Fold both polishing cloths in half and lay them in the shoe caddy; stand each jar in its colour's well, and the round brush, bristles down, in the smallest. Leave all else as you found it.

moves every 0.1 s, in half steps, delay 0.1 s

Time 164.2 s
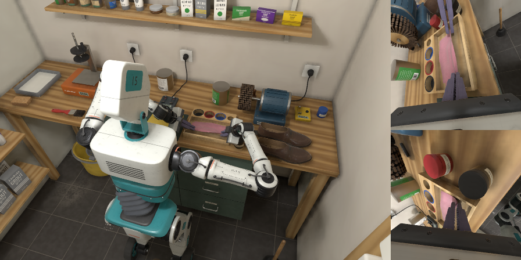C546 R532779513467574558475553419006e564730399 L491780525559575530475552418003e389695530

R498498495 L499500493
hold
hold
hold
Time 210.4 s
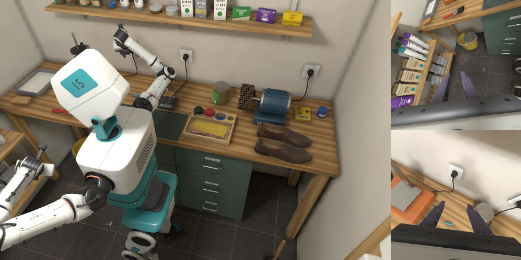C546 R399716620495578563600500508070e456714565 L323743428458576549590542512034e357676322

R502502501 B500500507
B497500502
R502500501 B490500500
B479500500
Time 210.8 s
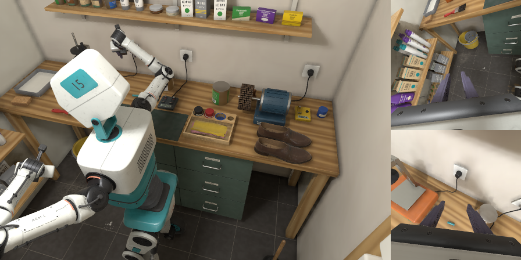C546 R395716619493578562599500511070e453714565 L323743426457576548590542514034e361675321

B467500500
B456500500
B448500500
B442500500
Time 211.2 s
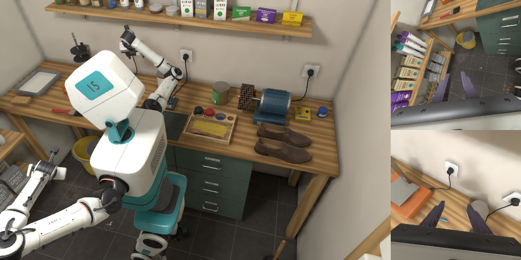C546 R410716616493578562599500511070e466714563 L339743422457576548590542514034e373675318

B438500500
B435500501
B435500501
B436500500
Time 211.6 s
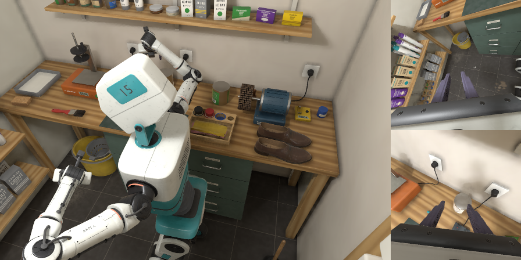C546 R437716610493578562599500511070e492714557 L366743416456576548590542515034e400675312

B439500500
B445500500
B452500500
B461500500
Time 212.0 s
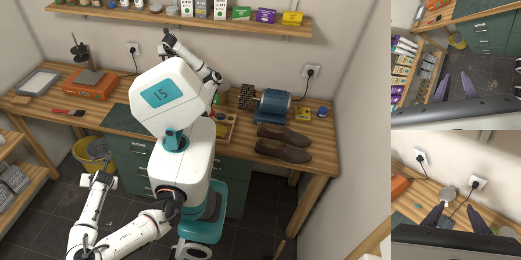C546 R460716605492578562599501511070e518715551 L389743411456576548589542515034e426675306

B471500500
B482500500
hold
B499500494
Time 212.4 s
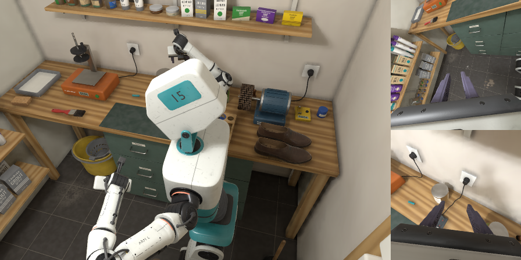C546 R473716602492578562599501511070e531715548 L402743409456576548589542515034e439675303

B501500483
B500500470
R506500501500502500500 L501498503 B499500458
B499500447
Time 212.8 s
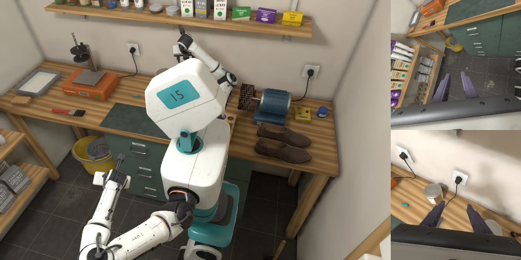C546 R485716604497578563600500505070e538714547 L401743415460576550590542509034e434675307

B500500439
R502500501 B500500432
L502500501 B500500427
L502500501 B500500425
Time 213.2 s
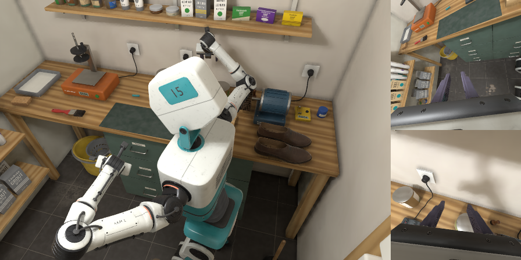C546 R523716604509578562599500485070e562715539 L404743436470576557590542491034e416675322

B500500424
B500500426
B500500429
B500500435
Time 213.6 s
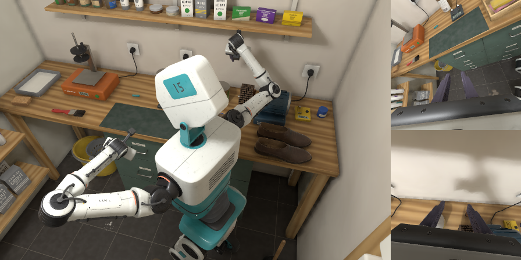C546 R566716596523578559593500463070e589715524 L412743459484577562586542471034e398675346

B500500443
B500500452
R497500501 B500500463
B500500474
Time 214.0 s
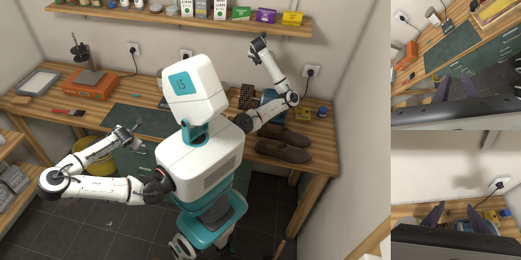C546 R595716584532578554586500448070e608715508 L421743474494576564580542457034e388675366

R497500501 L499500497 B500500487
R496500500
hold
hold
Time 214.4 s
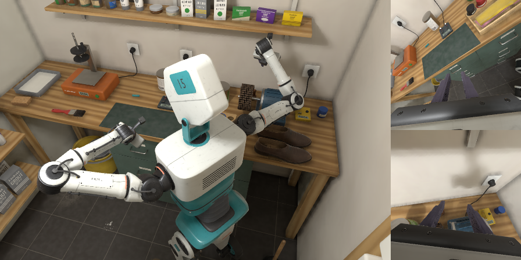C546 R601716581534578553584500445070e612714503 L423743477496576564579542454034e385675372

L500500500
R502500501
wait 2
R503500499500500500503
R510506498500502500500
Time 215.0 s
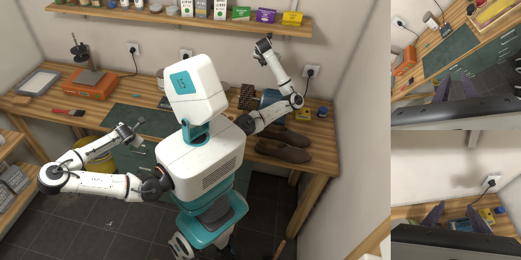C546 R600716581534578553584500445070e612714503 L423743477496576564579542455034e385675372

R520512493499506502500
R540522487498514504500
R561532480498520504500
R576542476497522503500
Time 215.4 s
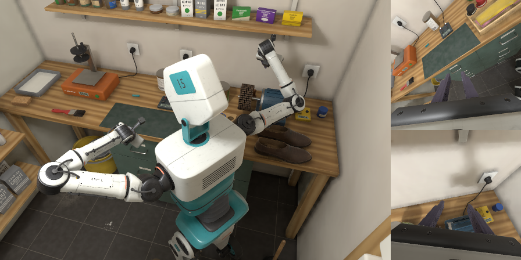C546 R607719579537579550579501439073e613716501 L423743477496576564579542455034e385675372

R585546473496526505500e526506450
R589548470498528506500e530488439
R589548470498528506503e528478438
R589548470498528506500e522478444
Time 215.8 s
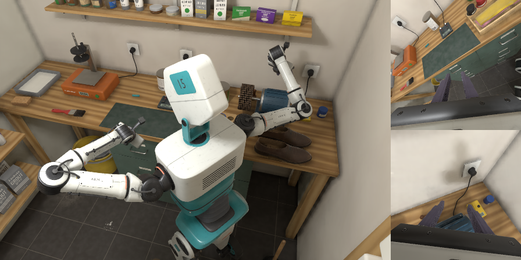C546 R623728574542581541568502427073e619717490 L423743477496576564579542455034e386675372

R589546470498528504500
R589548470497528503500
R589548470496528505500
R589548470498526506500
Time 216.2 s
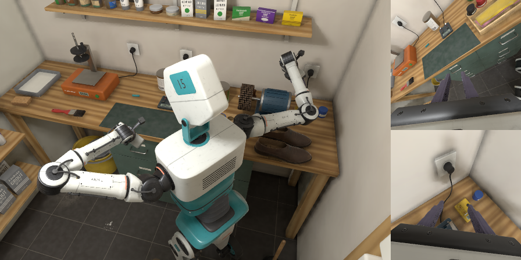C546 R643739567547583529551502414076e622714480 L423743477496576564579542455034e386675372

R587548470498526506500e502508490
R587548470498528504500e501508498
R586548471497528503500e498504504
R586548471497528503500e496506514
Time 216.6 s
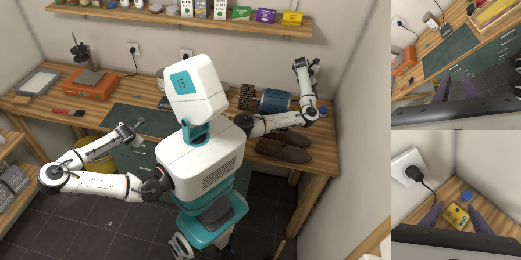C546 R664751560548586516529502404076e623715478 L423743477496576564579542455034e386675372

R581548474498526504500
R566548478498520504500
R549544486499514502500
R528534495
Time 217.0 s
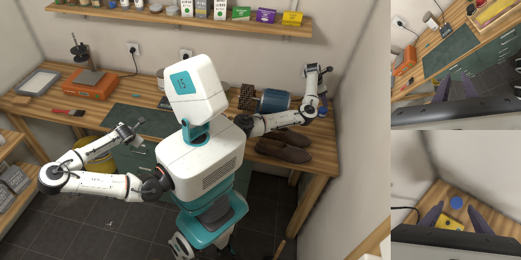C546 R679760555547588506513500401076e622715481 L423743477496576564579542455034e386675372

R512522498
R504512500
R502506501500500500500
hold
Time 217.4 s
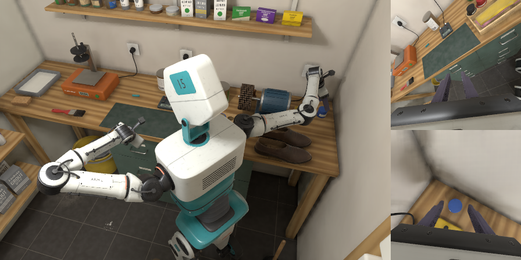C546 R683766554548588505510500401076e622716482 L423743477496576564579542455034e386675372

hold
hold
R502510501
R504524500500500500490
R506538501
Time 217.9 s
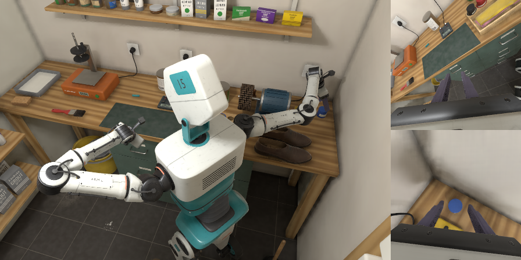C546 R683766554548588505510500401076e621716482 L423743477496576564579542455034e386675372

R508546501500500500486e498518506
R508540501e498514506
R506528502e497508501
R503514499
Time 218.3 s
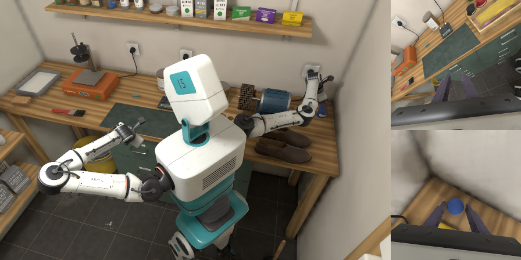C546 R685775554548588505510500400062e621718483 L423743477496576564579542455034e386675372

hold
hold
R500500500500500500477
hold
hold
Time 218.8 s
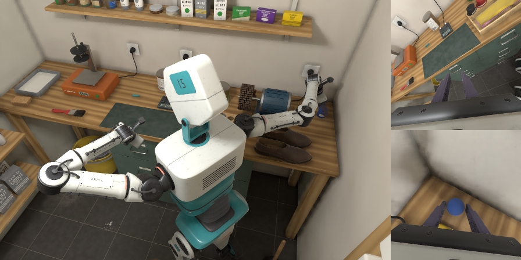C546 R685777554548588505510500400062e621719483 L423743477496576564579542455034e386675372

hold
hold
hold
R500488500500500500490
R499472502
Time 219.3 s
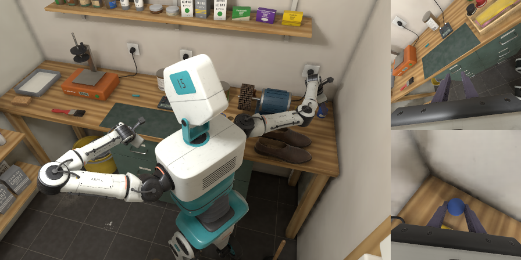C546 R686777554548588505510500400051e621719483 L423743477496576564579542455034e386675372

R496450500
R491432496
R478418491502494496500e508490475
R466410488501488494500e510492465
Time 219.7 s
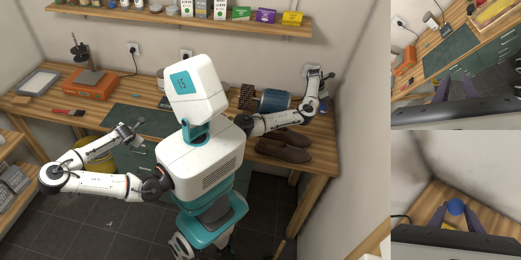C546 R685767554547588505510500401051e621716483 L423743477496576564579542455034e386675372

R459406485501486492500e510490461
R455404483501486492500e509484465
R453404482501486494500e506484476
R451406483501484494500e506482481
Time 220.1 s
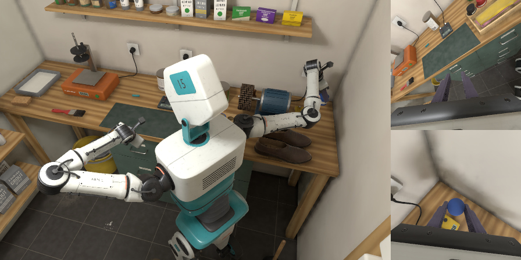C546 R676747551552585511520501402051e623714474 L423743477496576564579542455034e386675372

R441412486501484494500e503464473
R431420488501486494500e501440466
R418434493500490496500e497432471
R406450497501494498500e493430482
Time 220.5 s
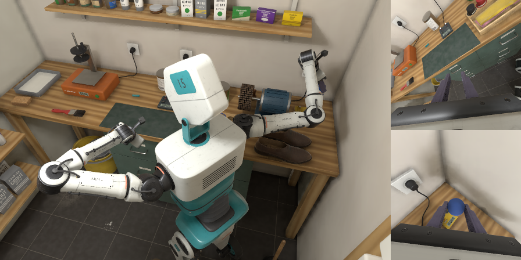C546 R663728548554582518531500405051e624706468 L423743477496576564579542455034e386675372

R397468502500498500500e488430493
R393482502e484432502
R392492504498502504500e479430508
R390496508e472424514
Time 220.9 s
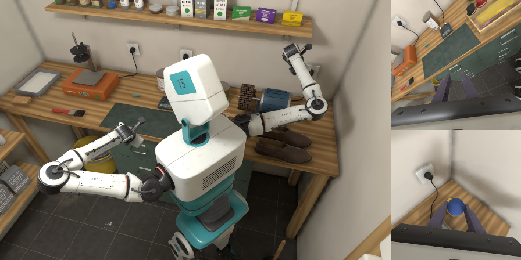C546 R642720548555581520534500406051e622691466 L423743477496576564579542455034e386675372

R390498508e467426521
R390498508e465434526
R390498508500502504500e465446537
R390498508e460448542
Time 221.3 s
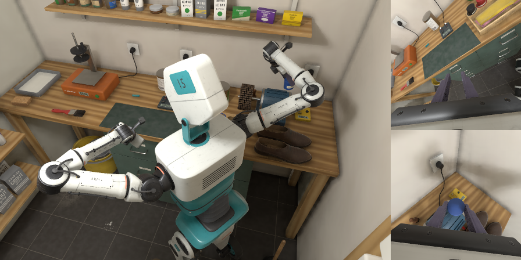C546 R618718549555582519533500406051e615675471 L423743477496576564579542455034e386675372

R390498508e454450546
R390498508499502502500e454460552
R388498507e453468558
R390498508500502504500e448470556
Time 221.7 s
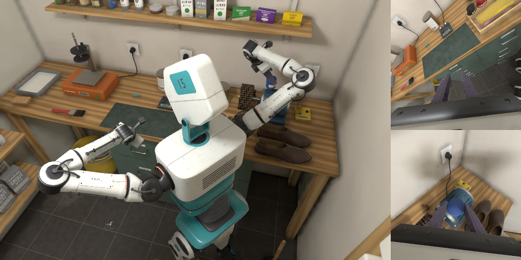C546 R595717551554582518531500405051e606665481 L423743477496576564579542455034e386675372

R390498508
R390498508
R390498508e429470550
R393504507498502504500e426476547
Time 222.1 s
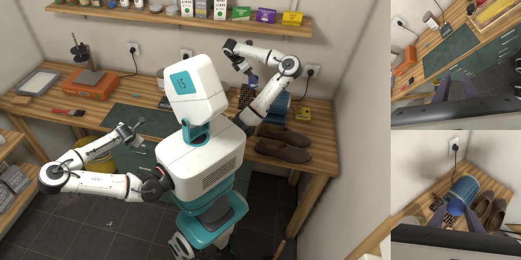C546 R574717552554583517531500405051e592657493 L423743477496576564579542455034e386675372

R396522504
R402542500500502504500e433496545
R417566495499502506500e455516550
R436586492499502508500e471526548
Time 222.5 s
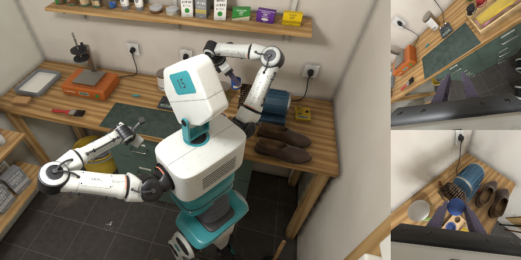C546 R549721553553583516530499405051e576654503 L423743477496576564579542455034e386675372

R455600489499500508500e487538551
R467604486499500508500e493540547
R473606486499500508500e489538541
R475604487497500507500e490548544
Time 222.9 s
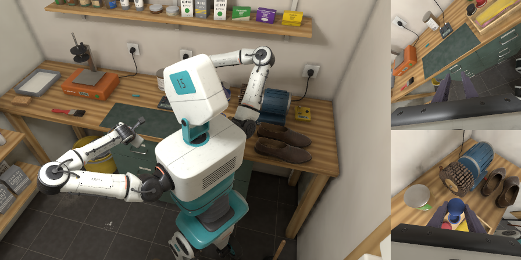C546 R538741551550586515530500404051e571661514 L423743477496576564579542455034e386675372

R479594487498500506500e489546541
R484578491
R492552494500500504500
R497530497
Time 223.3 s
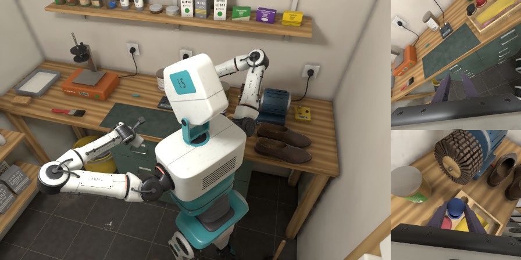C546 R533762549547587514530500404051e566669522 L423743477496576564579542455034e386675372

R498514499
R500506500
hold
R500500500
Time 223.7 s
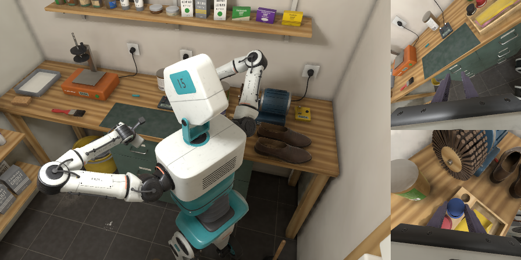C546 R533766548545588514530500404051e566670523 L423743477496576564579542455034e386675372

hold
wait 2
R498506495
R495512491
R496522494
